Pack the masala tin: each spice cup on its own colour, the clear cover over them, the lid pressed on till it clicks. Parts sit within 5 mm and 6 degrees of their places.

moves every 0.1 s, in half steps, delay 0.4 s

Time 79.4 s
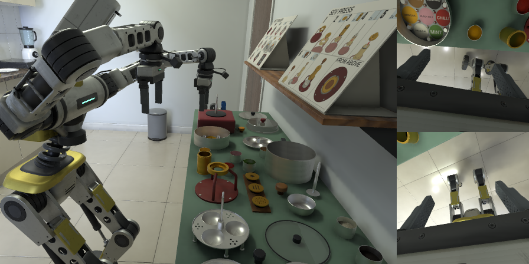C520 R466557449500600500483500401110e440514383 L508578530500600500483500401110e452535574

hold
B502500504
B506500515
B512500529
L500502502 B518501543
R502500502 B524501555
L500500504 B527502564
B530502571
B531502574
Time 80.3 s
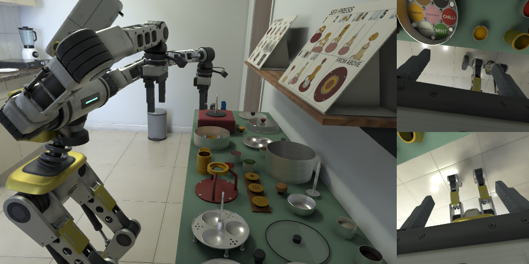C520 R471557453500600500489500401110e446514385 L508578537500600500489500401110e450535576

R500500502 B531502573
B529502569
B526502563
B522501554
B517501542
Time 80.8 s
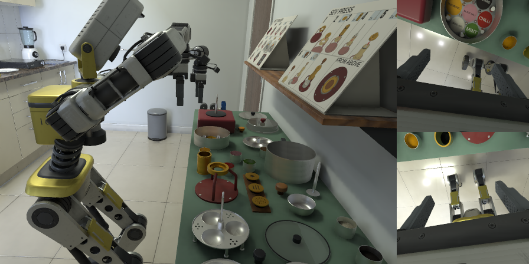C520 R487557475500600500514500401110e478514402 L502578566500600500514500401110e437535589

L500500498 B512500529
R498500498 L500500498 B506500514
R500500496 L502500496 B502500508
B502500515
L500500500 B504500530
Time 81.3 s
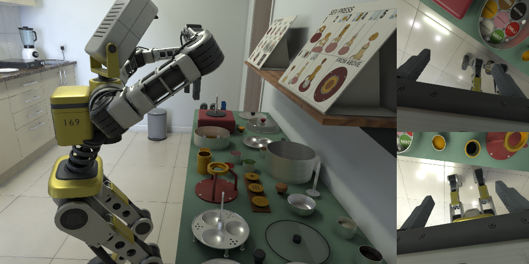C520 R496557496500600500534500406110e504514424 L492578587500600500534500406110e422535597

B507500545
L498500504 B509501557
R498500502 B510501566
L498500502 B510501571
L498500500 B511500574
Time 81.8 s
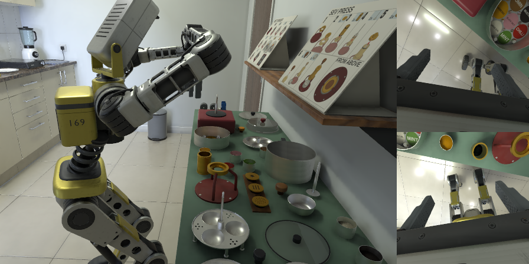C520 R495557502500600500541500409110e509514431 L485578593500600500541500409110e416535598

R500500500 B511500573
B510501570
B509501563
B508500553
B506500541
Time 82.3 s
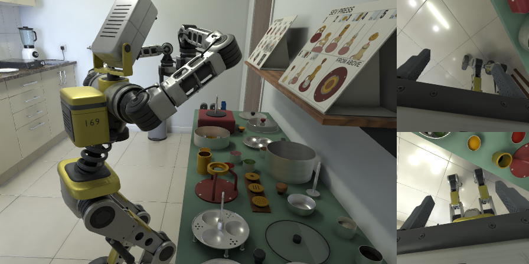C520 R489557524500600500563500422110e521514458 L456578610500600500563500422110e389535597

R502500498 B504500527
L502500500 B502500513
R502500498 L504500500
hold
hold
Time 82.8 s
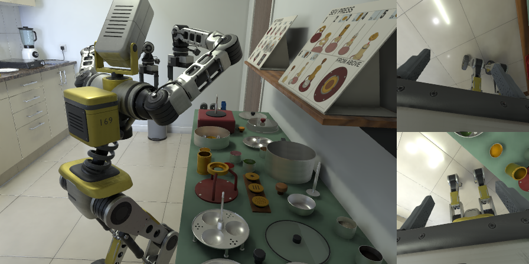C520 R481558540500600500577500436110e525514483 L432578617500600500577500436110e367535590

hold
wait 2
R504504500
R516516499
R532534498500498502500e529532492
R548554494500496502500e545554487
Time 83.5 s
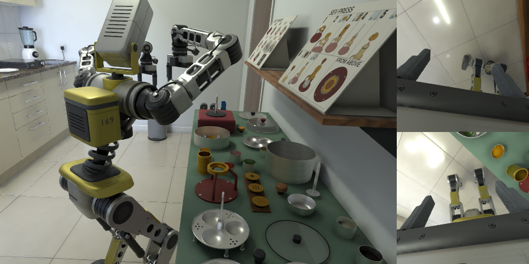C520 R481557541500600500578500437110e525514486 L430578617500600500578500437110e365535590

R561572487502496502500e554568478
R569588479502496502500e560580465
R570602471500496502500e557590458
R565608461500496500500e550594450
R559606453500496498500e543590439
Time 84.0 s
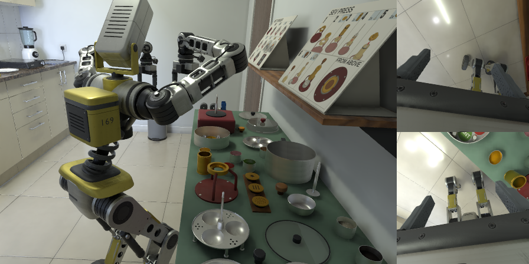C520 R489566540499600500579501439110e531520484 L430578617500600500578500437110e365535590

R548600448500496498500e531582437
R536588447500496498500e521568438
R526570452500496498500e512554447
R519552460498496498500e507538459
R510532475498498498500e504522476
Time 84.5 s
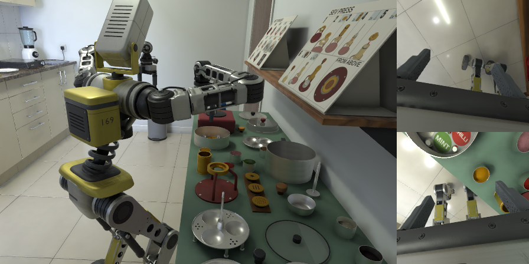C520 R506594530498600501581502442110e546544472 L430578617500600500578500437110e365535590

R503512488e501508490
Re498504498
R500500500
hold
R500500500500500500460
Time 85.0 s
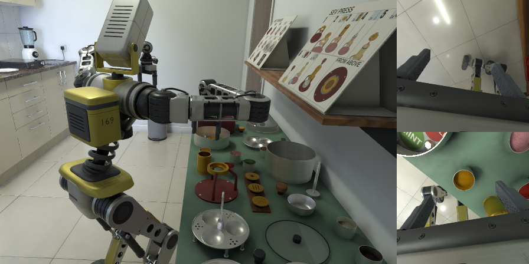C520 R511609520500600500583500444110e549557459 L430578617500600500578500437110e365535590

R500504500500500500460
R500512500500500500460
R500526500500500500460
R500538500500500500460
R500536500500500500460
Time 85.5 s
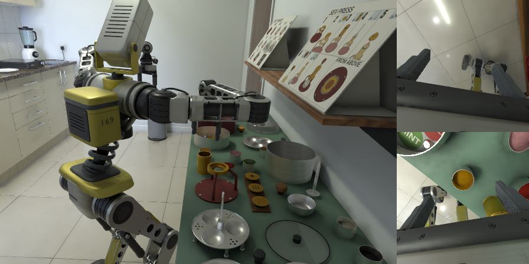C520 R511609520500600500583500444096e549558458 L430578617500600500578500437110e365535590

R500526500500500500482
R500514502
hold
hold
R500508498
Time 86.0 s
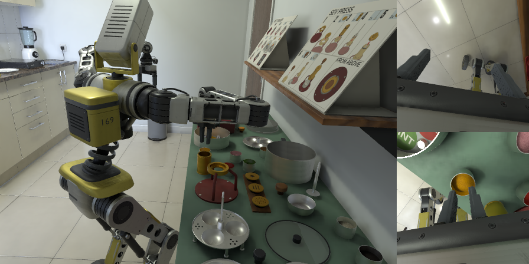C520 R511616520500600500583500444014e549561458 L430578617500600500578500437110e365535590

R500520498
R500534498
R500542500
R500536500
R500524500
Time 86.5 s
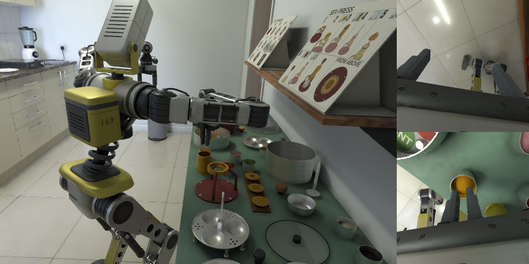C520 R511618520500600500583500444014e549562458 L430578617500600500578500437110e365535590

R500512500
R500504502500500500515
R500498500
hold
hold
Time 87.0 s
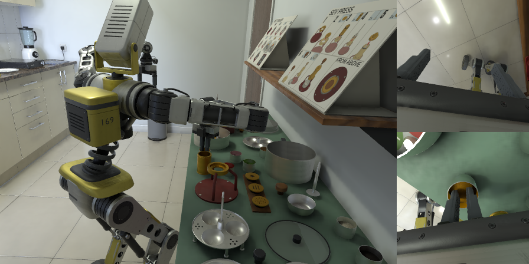C520 R511627520500600500583500444014e548566458 L430578617500600500578500437110e365535590

hold
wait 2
R500486502
R500468504
R501444512
R502426526
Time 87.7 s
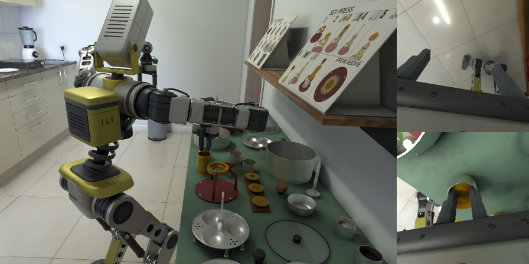C520 R511627520500600500583500444024e548566458 L430578617500600500578500437110e365535590

R508420548
R511426567e492462559
R515444585e485468569
R517462597e480480578
R518480601e474488578
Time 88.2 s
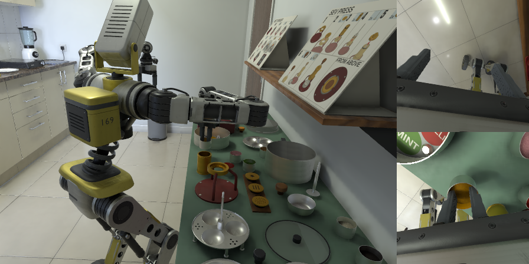C520 R512614524500600500583500444024e549562461 L430578617500600500578500437110e365535590

R520492603
R522504605
R522510605
R520518599
R517522587
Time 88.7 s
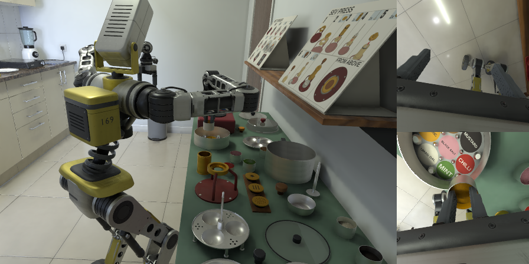C520 R516603548499600499583500444024e544555480 L430578617500600500578500437110e365535590

R513520563
R509516539
R506508520
R502504506502500498500
hold
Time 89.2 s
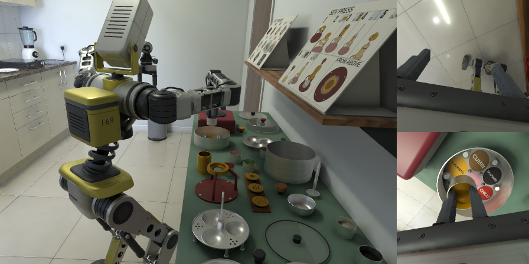C520 R521606573499600499583500444024e531555501 L430578617500600500578500437110e365535590

hold
hold
R500514500
R498530498
R498554498
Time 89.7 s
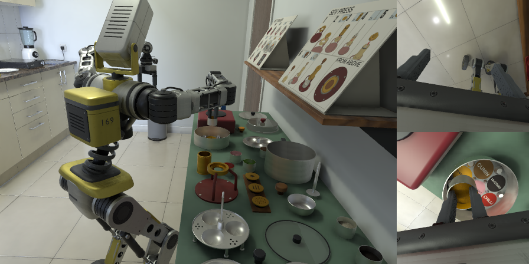C520 R522608577500600500583500444024e527556505 L430578617500600500578500437110e365535590

R500568498
R500562500
R500546500
R498532500
R500524500
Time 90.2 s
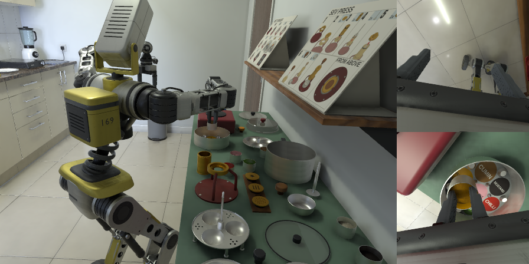C520 R521616577500600500583500444024e528559505 L430578617500600500578500437110e365535590

R500514500
hold
hold
R500500500500500500490
hold
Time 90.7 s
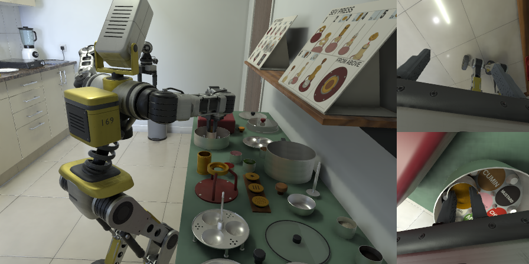C520 R521626577500600500583500444024e527565505 L430578617500600500578500437110e365535590

hold
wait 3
R500486500
R500472500
R500456500
R500448498
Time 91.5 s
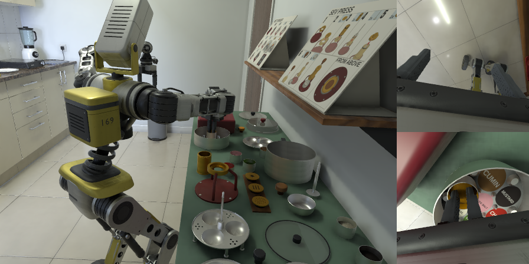C520 R521627577500600500583500444014e527565505 L430578617500600500578500437110e365535590

R503452490
R510464477
R520472452
R527476430
R534482413
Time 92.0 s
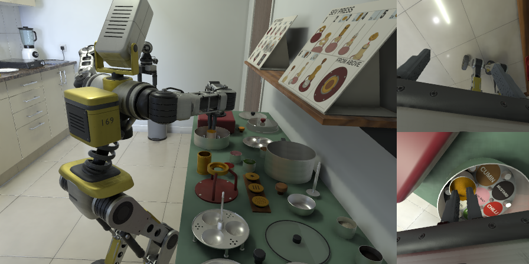C520 R521618577500600500583500444014e528561505 L430578617500600500578500437110e365535590

R535488407
R537496405
R537502405
R537508407
R535512407
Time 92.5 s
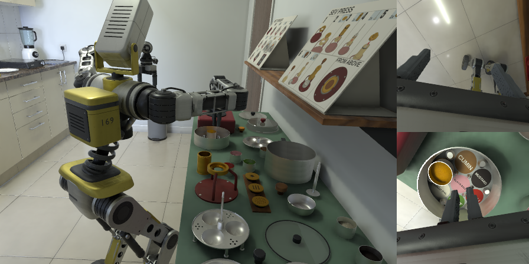C520 R527610562501600500583500444014e539558491 L430578617500600500578500437110e365535590

R535518407
R535522409
R534524415
R528524424
R520520444
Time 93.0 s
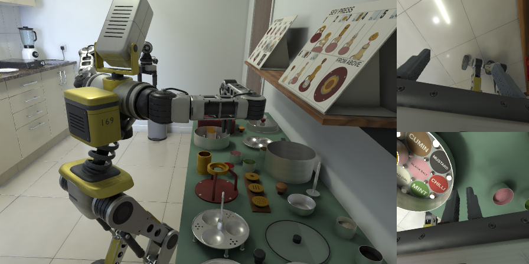C520 R537611537500600501583500444014e548559465 L430578617500600500578500437110e365535590

R514512467
R507506485
hold
hold
hold
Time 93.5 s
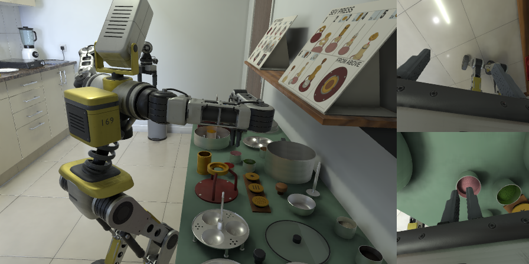C520 R545617516500600500583500444014e549561444 L430578617500600500578500437110e365535590

R500508500
R500518500
R500534500
R500542502
R500536502
R500524500
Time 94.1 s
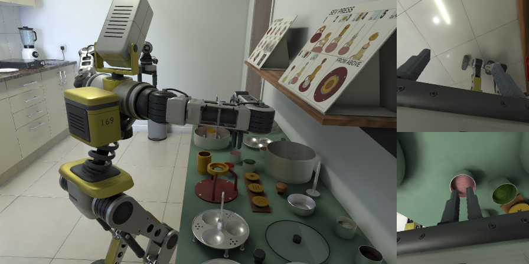C520 R546618514500600500583500444014e548561442 L430578617500600500578500437110e365535590

hold
R500502500500500500515
hold
R500498500
hold
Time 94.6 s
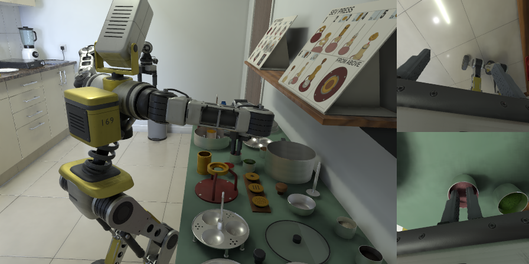C520 R546627514500600500583500444014e548564442 L430578617500600500578500437110e365535590

R500498500
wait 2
R500488500
R498474502e502482498
R495460512e503480510
R486450527
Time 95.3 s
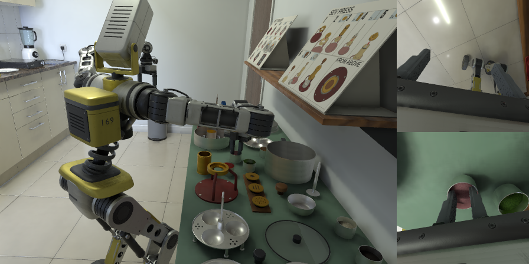C520 R546627514500600500583500444024e548564442 L430578617500600500578500437110e365535590

R475442546
R469440563
R463442573
R462448577
R458460581
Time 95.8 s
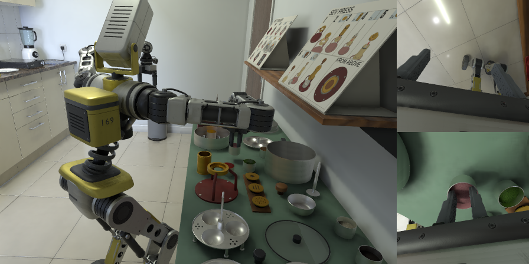C520 R543618518500600500583500444024e549561445 L430578617500600500578500437110e365535590

R456474586
R457488588
R457500588
R458512583
R463518573
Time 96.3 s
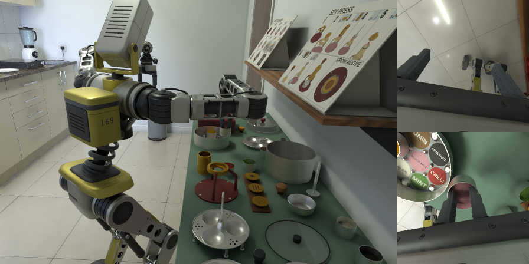C520 R533604538500600500583500444024e548556466 L430578617500600500578500437110e365535590

R474516552
R484512531
R493508513
hold
hold
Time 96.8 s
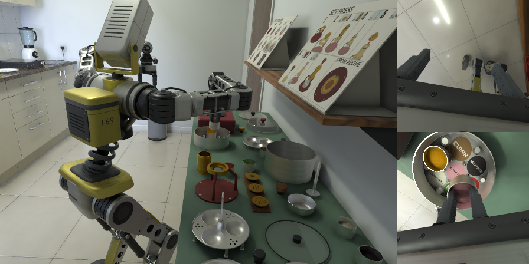C520 R523606560500600499583500444024e540556489 L430578617500600500578500437110e365535590

hold
hold
R500512500
R500530500
R500554500
R500568500
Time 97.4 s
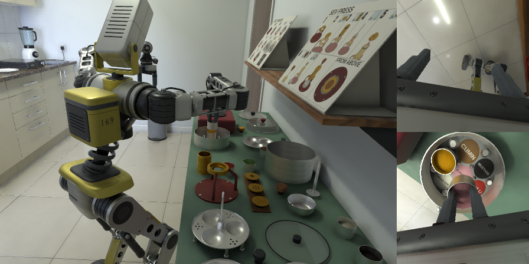C520 R521608562500600500583500444024e538557492 L430578617500600500578500437110e365535590

R500562500
R500546500
R500532502
R500524500
R500512500
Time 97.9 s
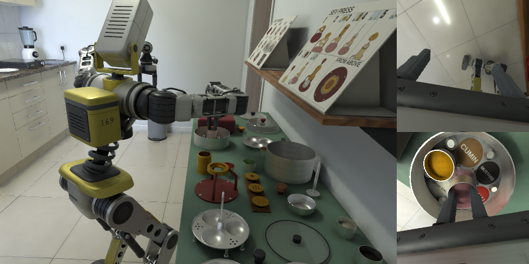C520 R521620562500600500583500444024e538562492 L430578617500600500578500437110e365535590

hold
hold
R500500500500500500490
hold
hold
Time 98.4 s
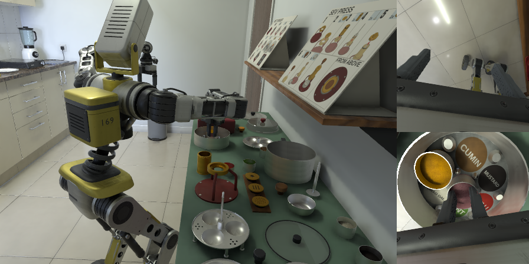C520 R521626562500600500583500444024e537566492 L430578617500600500578500437110e365535590

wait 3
R500486500
R500468500
R500452500
R502444496
R504452480
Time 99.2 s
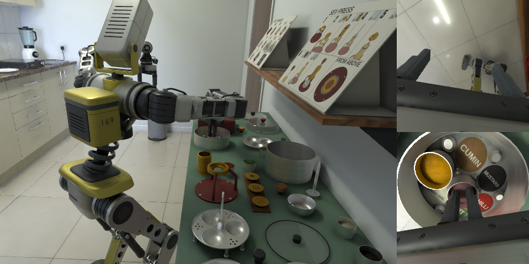C520 R521626562500600500583500444014e537566492 L430578617500600500578500437110e365535590

R507464457
R511474429500498500500e535480433
R515478407500496500500
R518490394500496502500
R520500390
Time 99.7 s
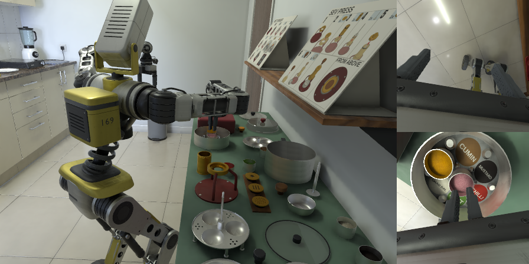C520 R521615561500600500583500444014e539560491 L430578617500600500578500437110e365535590

R518508388498496500500
R518512388498496500500
R518514390498496500500
R518516390498496500500
R518518390498494500500
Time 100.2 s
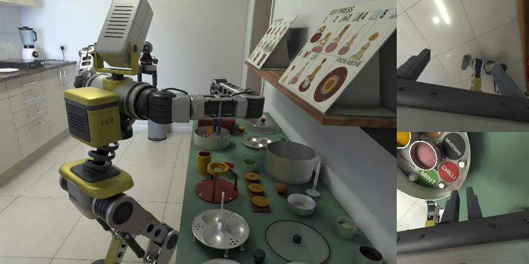C520 R526611537500600501584501446014e548558467 L430578617500600500578500437110e365535590

R518518390
R516516396
R515514407500498500500
R513512429
R509508455498498500500
